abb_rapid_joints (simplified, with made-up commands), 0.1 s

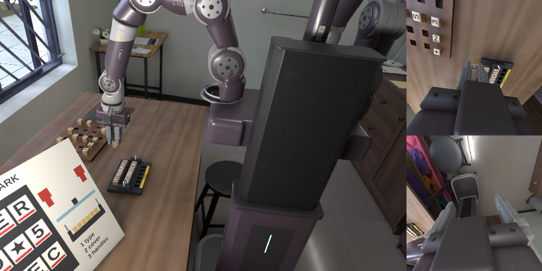R joints -5 -5 22 129 0 34 5, 306 -167 279, 0 0 -100, 0 -100 0, 94. L joints 94 23 51 89 3 15 -98, 38 534 93, 1 4 -100, -2 -100 -4, 16. Torso joints 786. Base. Camera -739 223 661, 84 1 -54, 8 -99 10
T_ROB_R: MoveAbsJ [-4.8,-4.7,22.2,128.7,-0.1,33.8,4.9], v10, fine, tool0;
T_ROB_R: g_MoveTo 94.0;
T_ROB_L: MoveAbsJ [94.2,22.9,50.9,89.4,3.1,14.5,-98.5], v10, fine, tool0;
T_ROB_L: g_MoveTo 16.3;
Set_torso [785.6];
Set_base [0.0,0.0,0.0];

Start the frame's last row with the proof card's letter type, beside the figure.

T_ROB_R: MoveAbsJ [-4.8,-4.7,22.1,128.7,0.0,33.8,4.8], v10, fine, tool0;
T_ROB_L: MoveAbsJ [97.8,17.0,54.8,97.6,0.3,9.4,-98.5], v400, fine, tool0;
T_ROB_L: g_MoveTo 13.5;
Set_base [0.1,0.2,0.0];
